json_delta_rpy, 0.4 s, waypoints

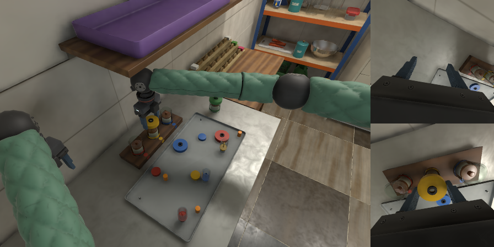R 1043 -179 119, -1 0 -100, 1 -100 0, 66. L 1060 199 205, 1 0 -100, 18 -98 0, 75. Base. Camera 599 232 725, 37 -57 -73, -84 -54 -1

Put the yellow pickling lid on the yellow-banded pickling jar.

{"right": {"position": {"x": 0.3, "y": 0.6, "z": -14.4}, "grip": 0.55}, "left": {"position": {"x": 0.2, "y": -0.2, "z": 0.0}, "rotation": {"roll": -0.1, "pitch": 0.0, "yaw": 0.0}}}
